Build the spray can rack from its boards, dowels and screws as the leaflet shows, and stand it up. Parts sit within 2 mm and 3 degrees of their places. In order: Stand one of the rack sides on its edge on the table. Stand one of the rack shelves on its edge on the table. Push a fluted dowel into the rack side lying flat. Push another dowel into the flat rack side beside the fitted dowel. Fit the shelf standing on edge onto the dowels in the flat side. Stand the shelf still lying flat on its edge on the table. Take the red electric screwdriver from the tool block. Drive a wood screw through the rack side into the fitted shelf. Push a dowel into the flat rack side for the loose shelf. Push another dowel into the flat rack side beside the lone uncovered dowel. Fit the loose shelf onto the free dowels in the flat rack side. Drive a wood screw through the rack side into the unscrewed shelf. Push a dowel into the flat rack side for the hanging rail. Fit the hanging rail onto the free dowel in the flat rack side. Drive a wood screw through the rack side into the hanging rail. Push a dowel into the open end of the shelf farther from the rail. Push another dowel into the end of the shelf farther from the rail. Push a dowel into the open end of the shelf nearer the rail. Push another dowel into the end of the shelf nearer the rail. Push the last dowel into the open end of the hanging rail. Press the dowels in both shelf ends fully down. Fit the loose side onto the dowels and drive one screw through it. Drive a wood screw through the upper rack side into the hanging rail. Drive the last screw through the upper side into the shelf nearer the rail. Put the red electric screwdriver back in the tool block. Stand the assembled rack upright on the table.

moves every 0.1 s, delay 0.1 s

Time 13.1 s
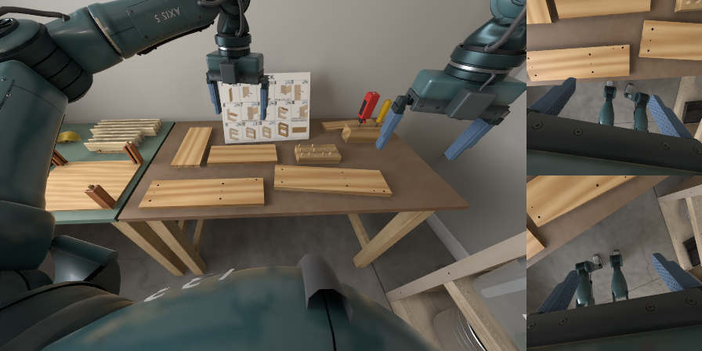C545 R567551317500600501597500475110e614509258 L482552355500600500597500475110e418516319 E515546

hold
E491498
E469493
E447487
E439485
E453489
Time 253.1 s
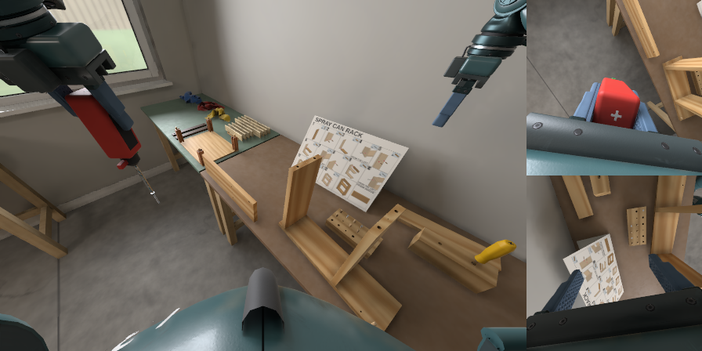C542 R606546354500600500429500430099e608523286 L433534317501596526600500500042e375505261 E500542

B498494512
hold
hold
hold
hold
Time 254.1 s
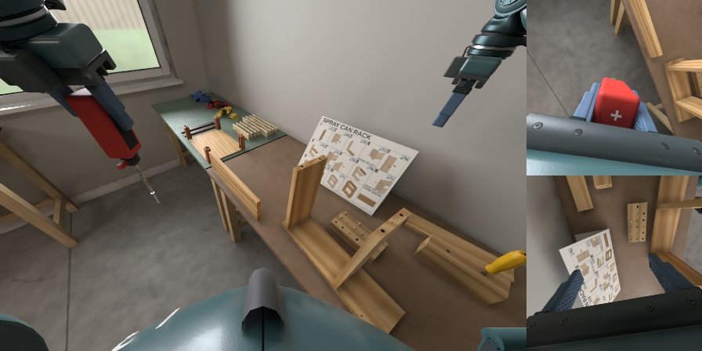C542 R606546354500600500429500430099e608522286 L433534317501597526600500500042e375504261 E500542

R500523500e501522500 L500521500e500521500
R500528500e502525499 L500526499e499524500
R500525500e501524499 L500525499e499523500
R501521499e500521500 L500521500e500521500
R500520499e500521500 L500519500e501520500
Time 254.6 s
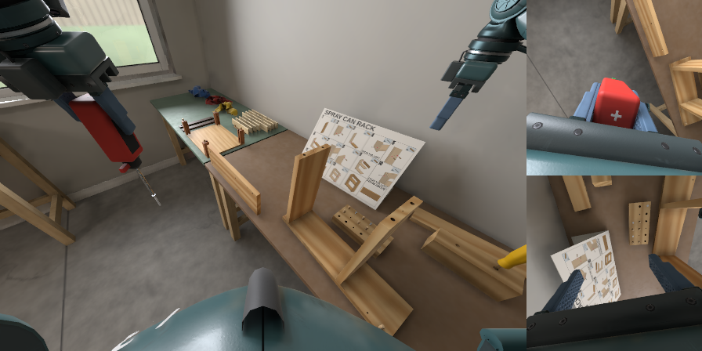C542 R606548354500600500429500430099e609523285 L433536317501597526600500500042e375505261 E500542

R500521500e500521500 L501520500e501521500
R500523500e500522500 L501522500e500522500
R500522500e500522500 L500521500e500522500
R500521500e500522500 L500520499e500521500
R500520500e500521500 L500519499e500520500
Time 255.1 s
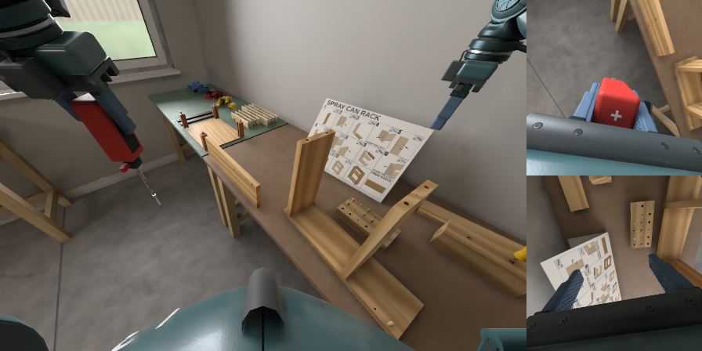C542 R606548354500600500429500430099e609523285 L433535317501597526600500500042e375504261 E500542

R500519500e500520500 L500518500e500519500
R501519500e500519500 L500518500e500519500
R501519500e500519500 L500518500e501519500
R500517500e499518500 L500516499e501519500
R500512499e498515501 L500511500e502516500
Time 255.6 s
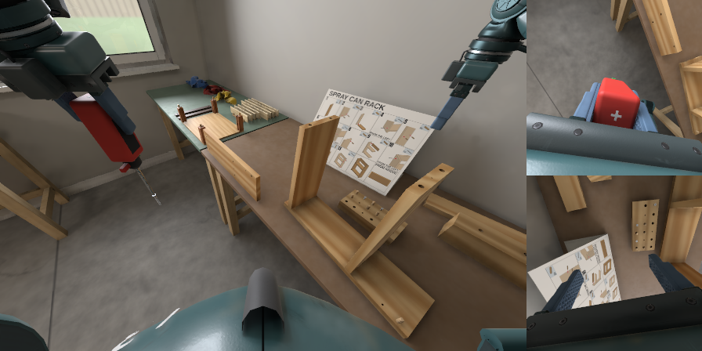C542 R606548354500600500429500430099e609523285 L433535317501597526600500500042e375505261 E500542

hold
R500501500
hold
hold
hold
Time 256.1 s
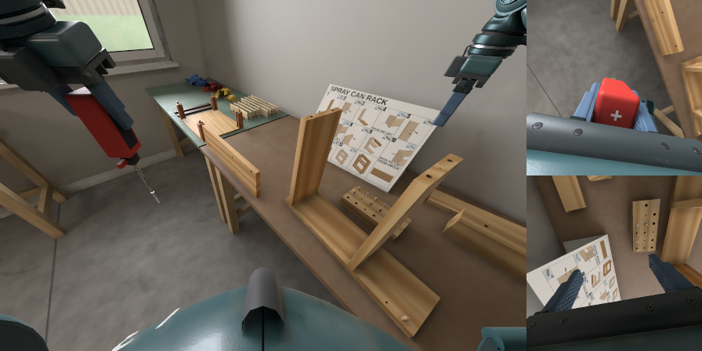C542 R606546354500600500429500430099e608523286 L433533317501597526600500500042e375505261 E500542

R508506497
R517513494e510502489
R529522490
R536528488
R541532486
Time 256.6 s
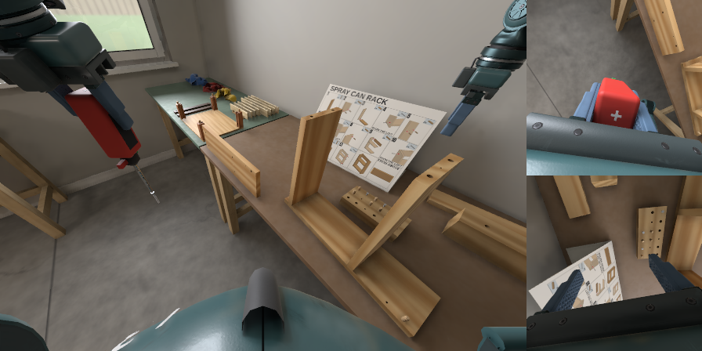C542 R615552351500600500429500430099e612524282 L433534317501597526600499500042e375505261 E500542

R542532486
R541531486
R542532486
R542532486
R541531486
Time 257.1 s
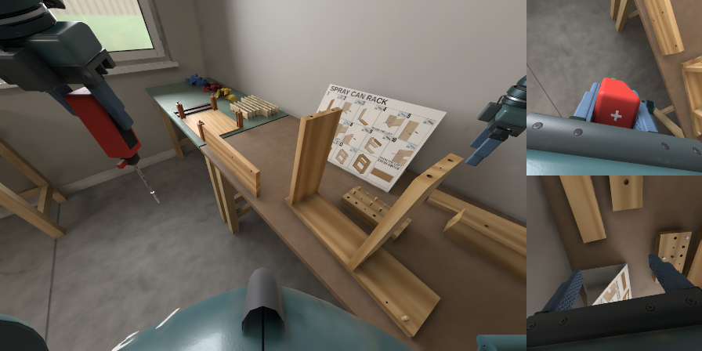C542 R636569344499600500429499430099e619531274 L433533317501597526600499500042e375505261 E500542

R541531485
R541532485500500499500e503506497
R541532486e500508502
R539533487
R532537488
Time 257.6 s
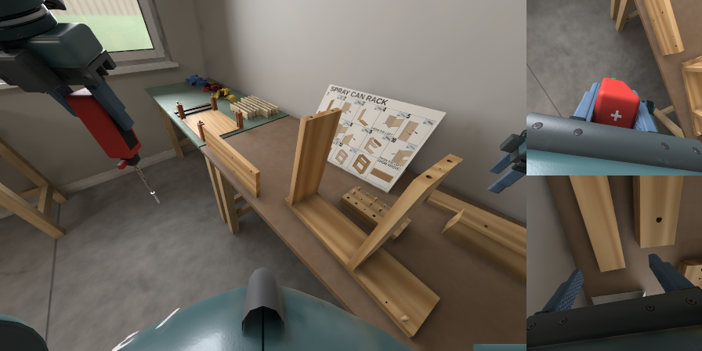C542 R657586337500600500429500430099e621537272 L433534317501597526600500500042e375505261 E500542

R525539490
R517539492
R512537493
R507531495
R505524497
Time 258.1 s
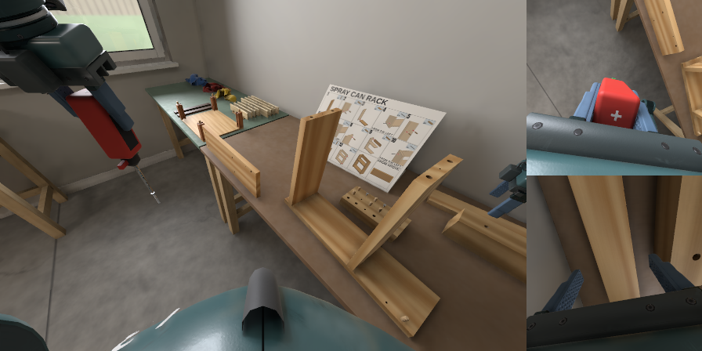C542 R668607332499600500429500430099e616546278 L433534317501597526600499500042e375505261 E500542

R503516498500500499500
R502510499
hold
R500501500
hold
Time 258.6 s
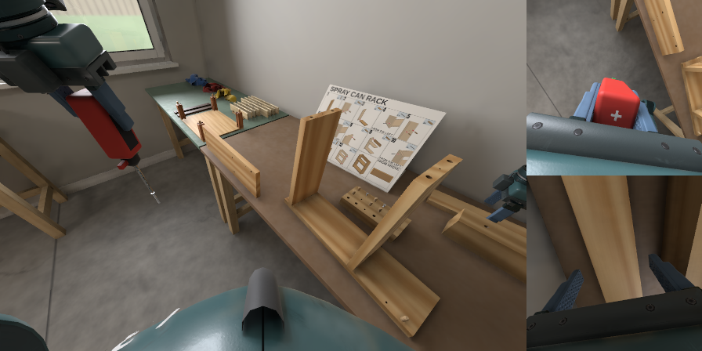C542 R669612332500600500429500430099e614548281 L433534317501597526600500500042e375505261 E500542

hold
L500500499
R500505500e500505500 L500504499e500505500
R500512500e500512500 L500511500e501512500
R500518500e500518500 L500516500e501517500
R501516500e500516500 L500515500e501516500
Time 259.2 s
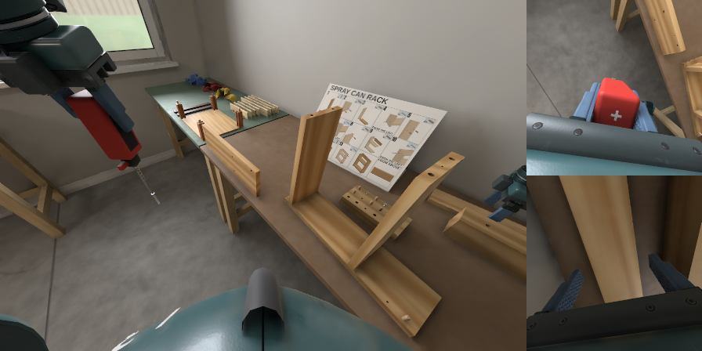C542 R669612332500600500429500430099e614548281 L433534317501597526600500500042e375505261 E500542

R500509500e500509500 L500508499e500510500
hold
hold
hold
hold
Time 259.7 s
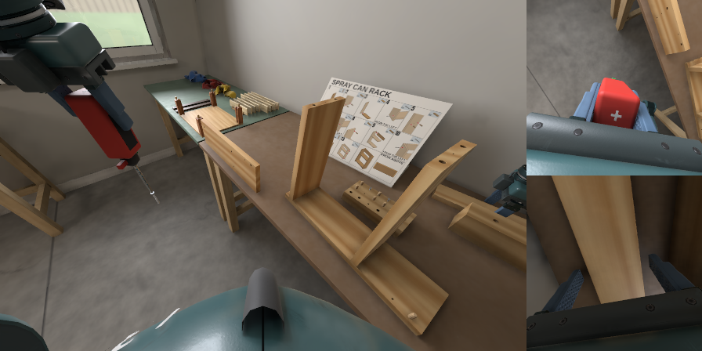C542 R669612332500600500429500430099e614548281 L433534317501597526600500500042e375505261 E500542

R500504499
R500507498500501500460
R500506498500501500460
R500502499500501501460
R500500500500500500460
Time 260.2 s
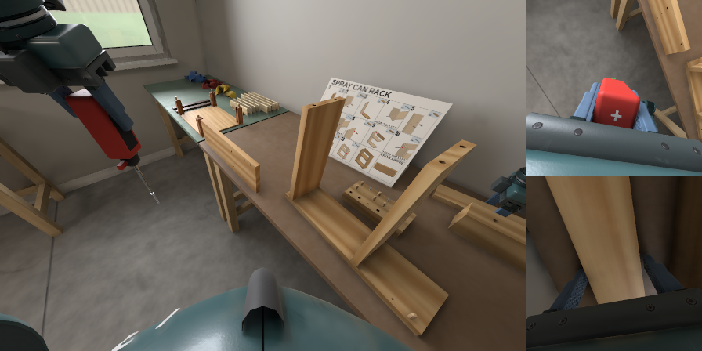C542 R669614331500600500428500431079e615549280 L433534317501597526600500500042e375505261 E500542

R500500500500500500460
R500500499500500500490
R500500499500500500490
R500500500500500500490
hold
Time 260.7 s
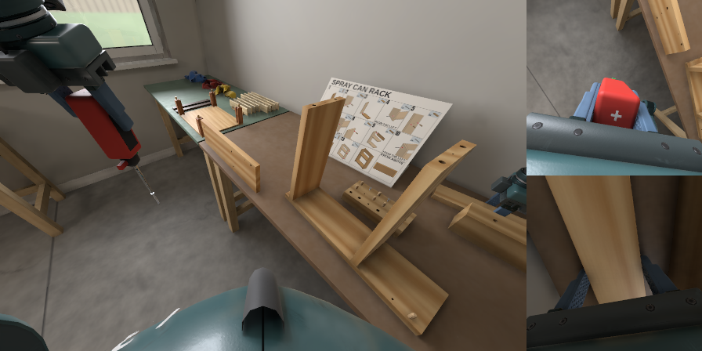C542 R669614331500600500428500431074e615549280 L433534317501597526600499500042e375505261 E500542

hold
hold
hold
R500492500
R500482500
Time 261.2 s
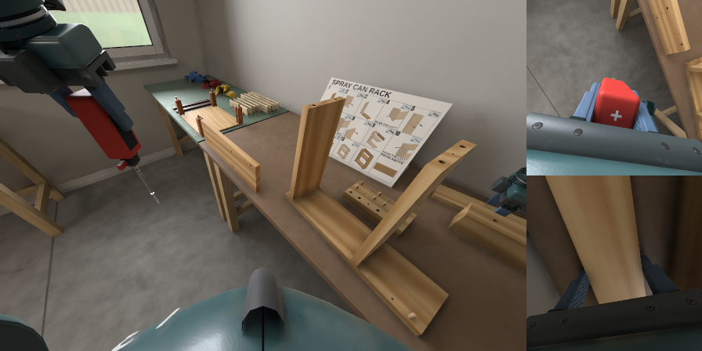C542 R669614331500600500428500431074e614549280 L433534317501597526600500500042e375505261 E500542

R498471500501498498500
R495464502502497497500 L500499500
R490465502502494494500
R485470503503491491500
R482473503504489489500
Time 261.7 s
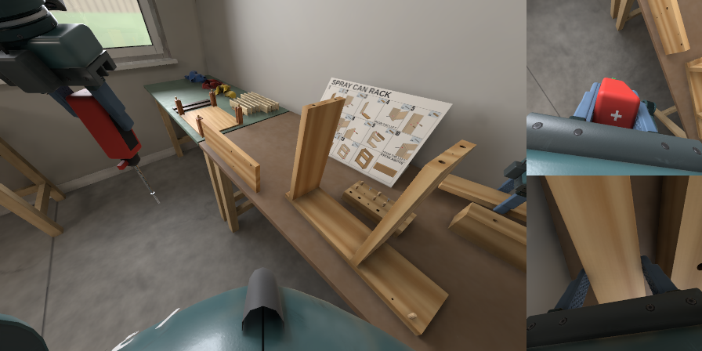C542 R666598332507600502433506426074e623542268 L433534317501597526600500500042e375505261 E500542

R479471504505488488500
R473463507506485485500
R469456508507482482500
R466452508508481480500
R466452508508481480500
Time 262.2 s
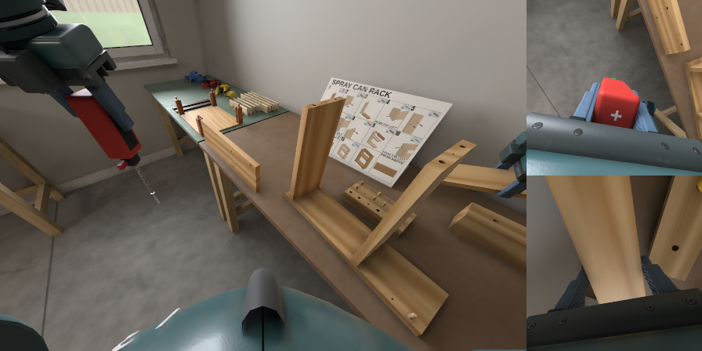C542 R654580334532593518459531414074e629539251 L433534317501597526600500500042e375505261 E500542

R466452509507481480500
R465452509507480480500
R465451509507480479500
R465452509508481480500
R463454510508482482500
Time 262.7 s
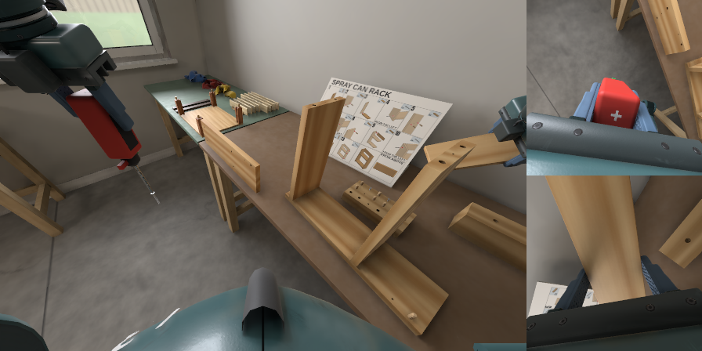C542 R634552339553570548510551415074e630537246 L433534317500597526600500500042e375505261 E500542

R460457511507484484500
R457462512506486488500
R454468514506487492500e494490520
R452473517505489497500
R449478519505491500500
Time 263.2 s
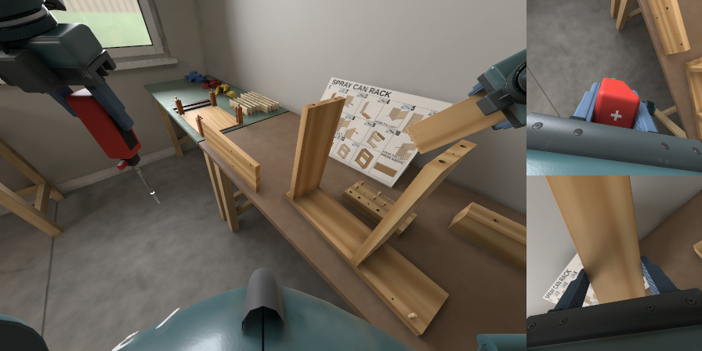C542 R614534345552554567539555426074e629534252 L433534317501597526600500500042e375505261 E500542

R446483520504493503500
R447485520503493504500
R451487519503494504500
R458488516503495504500e484489527
R466491512502496503500e486490521
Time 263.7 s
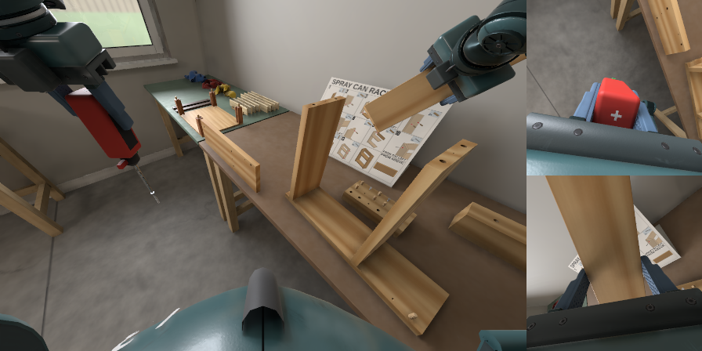C542 R587526354540552576544562435074e621529269 L433534317500597526600500500042e375505261 E500542

R474492509502497503500e489491515
R482495506502498502500e492496511
R490496504501498501500
hold
R499499500
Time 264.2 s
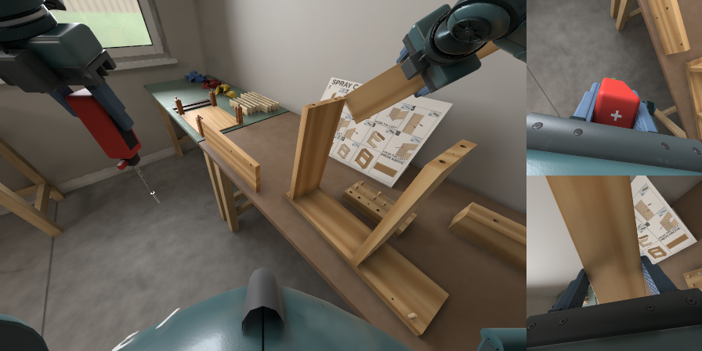C542 R577523358534552578544565438074e616525277 L433534317501597526600500500042e375505261 E500542

hold
hold
R500498500 L500498499
R500494500e500494500 L500493499e500494500
R500487500e500487500 L500486500e500486500
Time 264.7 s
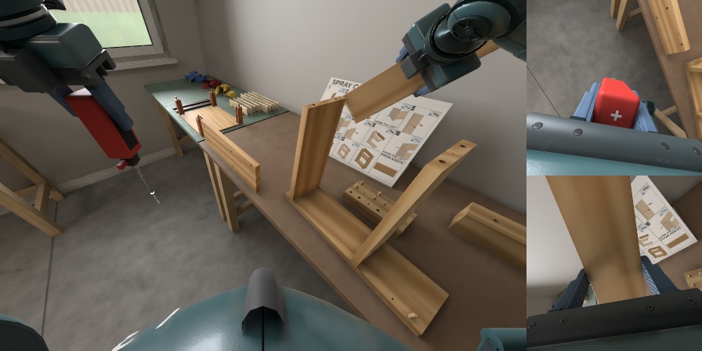C542 R577523358534552578544565438074e616525277 L433534317501597526600500500042e375505261 E500542

R500479499e500479500 L500479500e500479500
R500474499e499476500 L500474500e501475500
R500470499e499474501 L500470499e502474500
R500472500e499475501 L500471499e501475500
R500475500e499476500 L500474500e501476500
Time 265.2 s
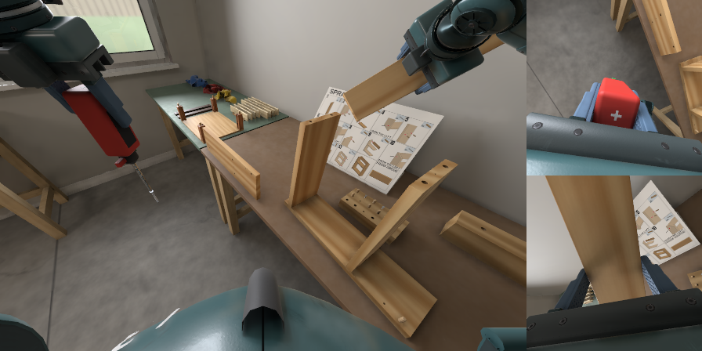C542 R577522358534552579544565438074e616526277 L433532317501597526600500500042e375505261 E500542

R500479500e500479500 L500478500e500478500
R500478499e500479500 L500478500e500478500
R500478499e500478500 L500478499e500478500
R500479499e500478500 L500479499e500479500
R500484500e501480499 L500483500e499480500
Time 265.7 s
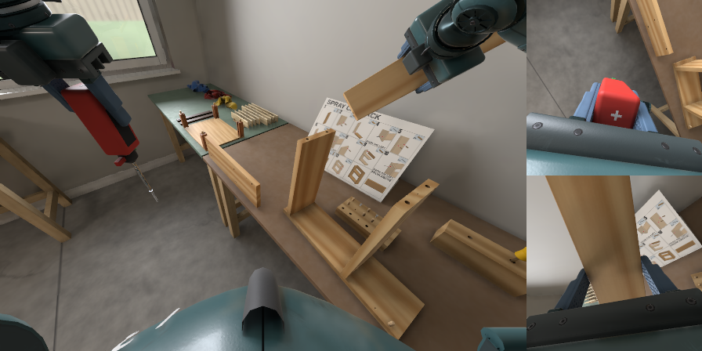C542 R577522358534552579544565438074e615526278 L433532317500597526600500500042e375505261 E500542

R501490500e501487499 L500490500e499486500
Re501495499
L500499499
hold
hold
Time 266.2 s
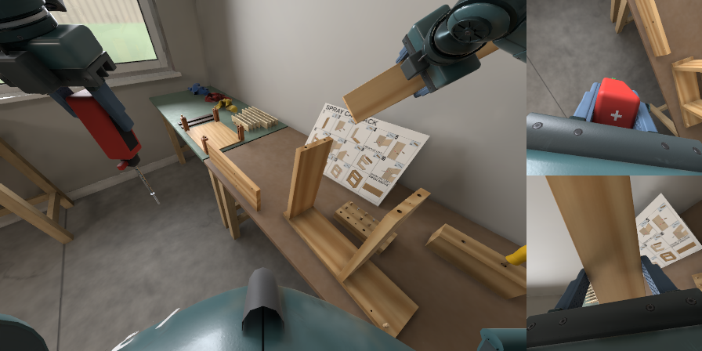C542 R577524358534552578544565438074e616525277 L433534317501597526600499500042e375505261 E500542

hold
B500501499
B501503495
B501506490
B501509484
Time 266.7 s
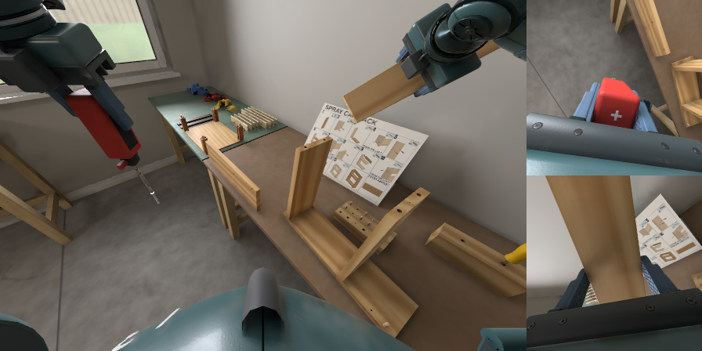C542 R577523358534552579544565438074e616525278 L433534317501597526600500500042e375505260 E500542

B502512480
B503516475
B503519470
B503521465
B504523460
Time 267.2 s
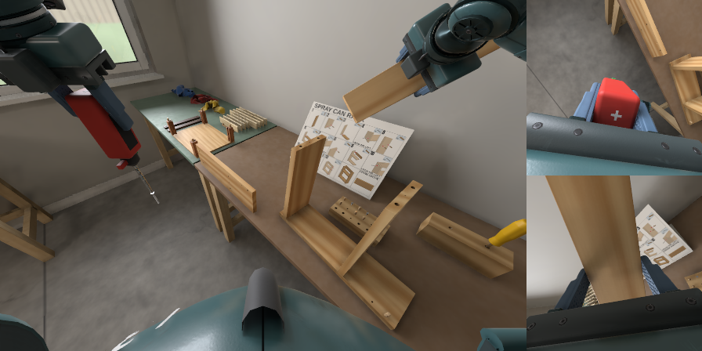C542 R577523358534552579544565438074e616525277 L433534317501597526600500500042e375505261 E500542

B505526456
B506528452
B506530449
B506532446
B506534443
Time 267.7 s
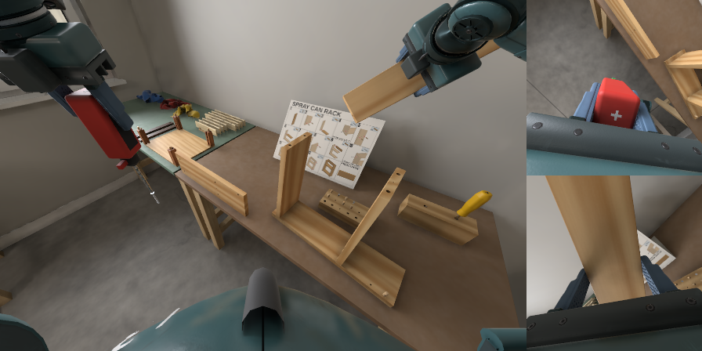C542 R577523358534552579544565438074e617525279 L433534317501597526600500500042e376505258 E500542

B507536440
B508538438
B508539435
L500499500 B508540433
B508540432
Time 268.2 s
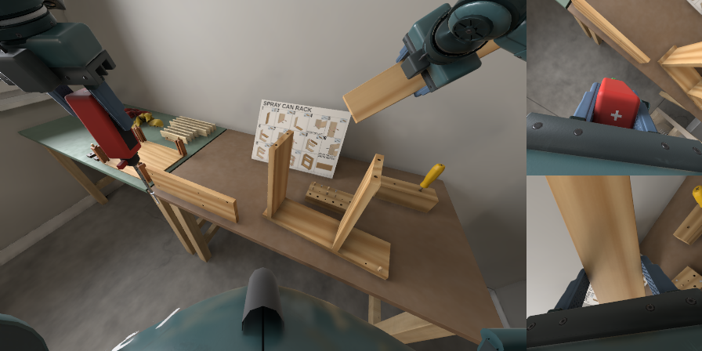C542 R577523358534552579544565438074e617525280 L433534317501597526600500500042e376505257 E500542

B509540432
B509541431
B509541430
B508541430
B508541431
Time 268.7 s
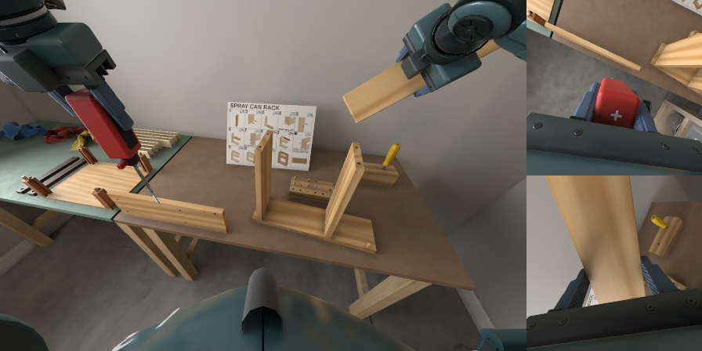C542 R577523358534552579544565438074e617525280 L433534317501597526600500500042e376505257 E500542

B508540433
B508539435
B508538436
B508537438
B507535441
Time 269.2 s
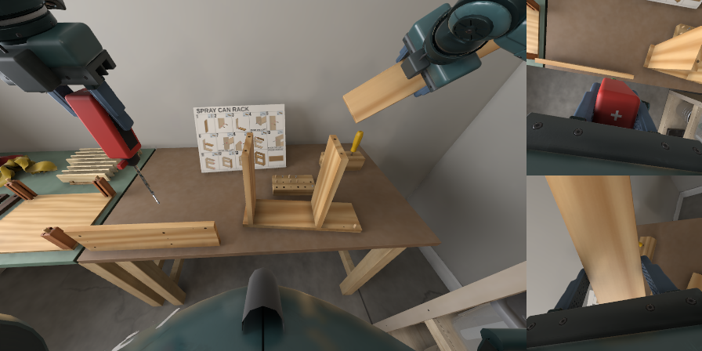C542 R577523358534552579544565438074e617525280 L433534317501597526600500500042e376505258 E500542

B507533444
B506532447
B506530450
B505527454
B504525458
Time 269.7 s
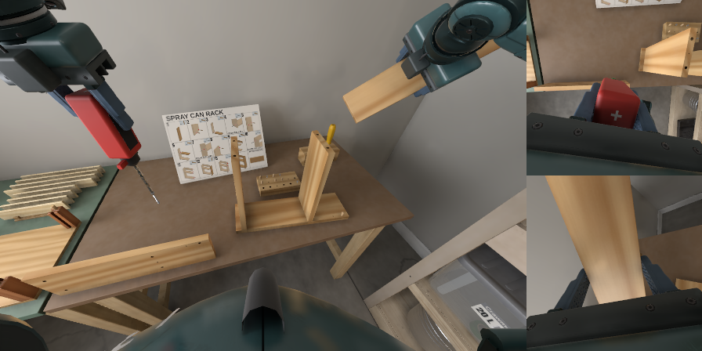C542 R577523358534551579544565438074e617525279 L433534317501597526600499500042e376505258 E500542

B504522463
B503520468
B503517472
B502514476
B502510481
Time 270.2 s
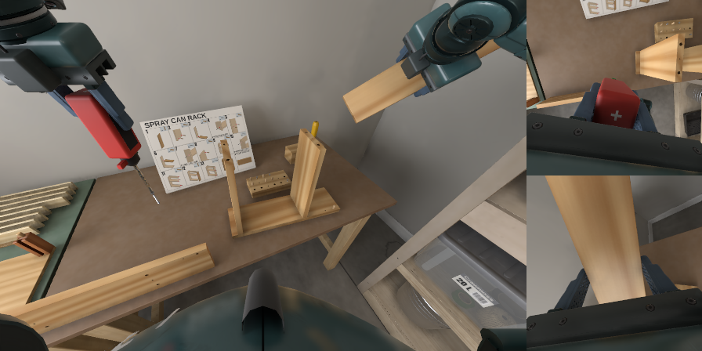C542 R577523358534552579544565438074e616525278 L433534317501597526600499500042e376505260 E500542

B501508487
B501505492
hold
hold
hold
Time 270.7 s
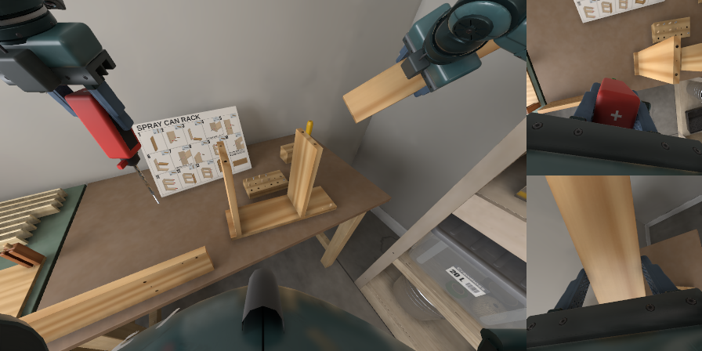C542 R577523358534552579544565438074e616525277 L433534317501597526600499500042e375505261 E500542

hold
hold
R497507501501495498500
R495516502503490495500
R492527504505483491500
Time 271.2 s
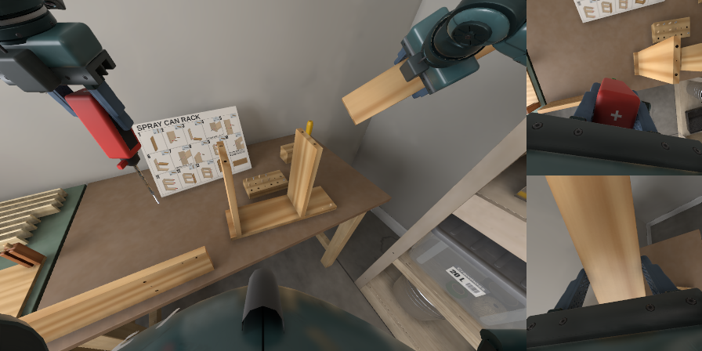C542 R576526359530549582550564442074e618528275 L433534317501597526600499500042e375505261 E500542

R489534504506478489500
R487539504507476488500
R487539504507476488500
R486539503506475488500
R486539503506475488500
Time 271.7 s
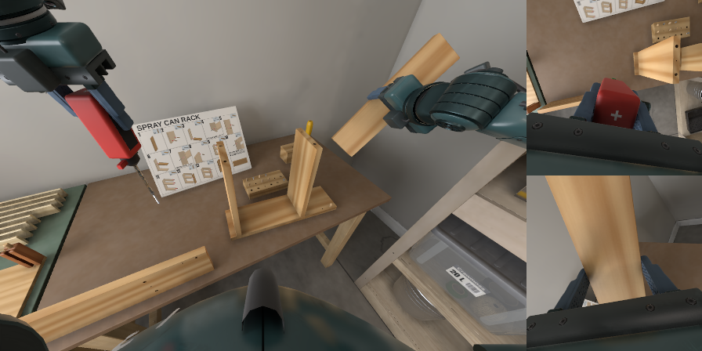C542 R570544361506536593578556473074e624536265 L433534317501597526600499500042e375505261 E500542

R486540502507475489500
R486540502507475489500
R486540501507475488500
R486540501507476488500
R487541499508479488500
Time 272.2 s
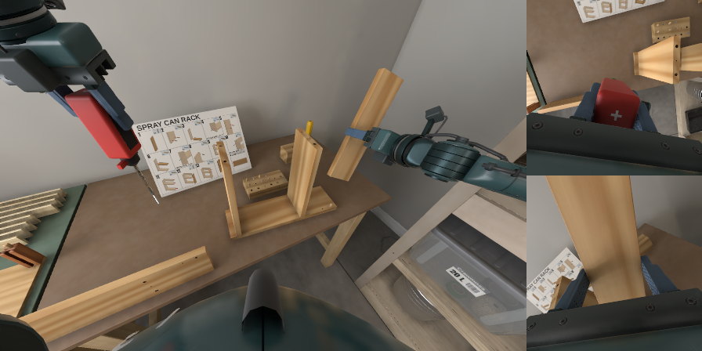C542 R562567363467527591591536522074e628544255 L433534317501597526600499500042e375505261 E500542

R488541497509483489500
R491538494509490490500e498519500
R495534493509497492500
R496529493511501494500
R498532491512504494500
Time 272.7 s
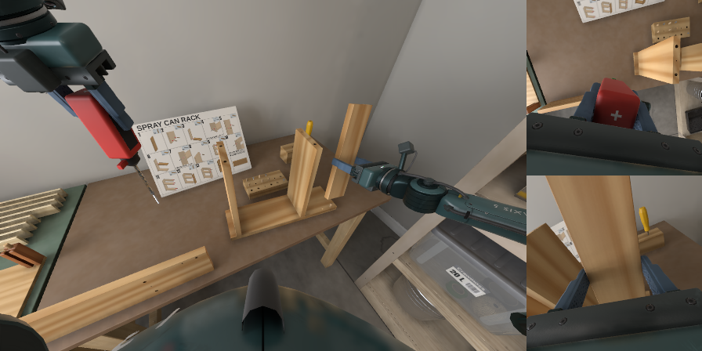C542 R558584360457520588590518540074e627552255 L433534317501597526600499500042e375505261 E500542

R499533490514506494500
R499529489514507495500e491530496
R498523490512506496500
R499515494508504497500
R499510496504502498500
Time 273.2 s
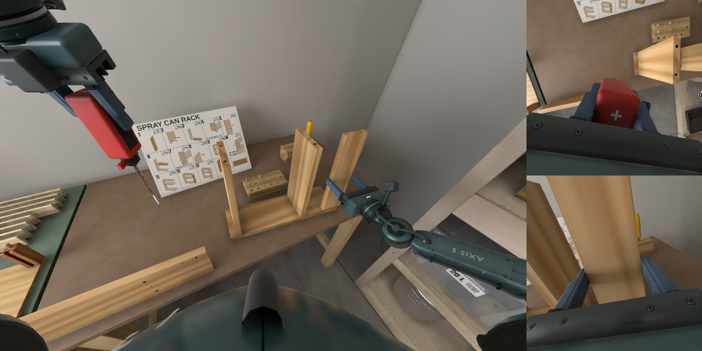C542 R558598356468502595595502532075e623568252 L433534317501597526600499500042e375505261 E500542

R500508498501501499500
hold
hold
hold
R499503502499500500500
R497500504500500501500
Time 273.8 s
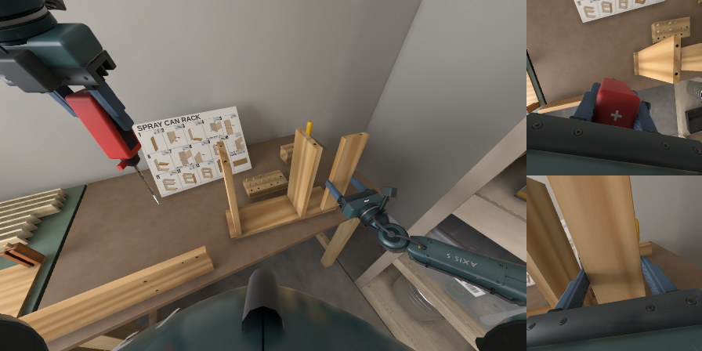C542 R557598355469499595595500531074e622570252 L433534317501596526600499500042e375505261 E500542

R496500504
R497501503501500501500
R499503500
R500505500
hold
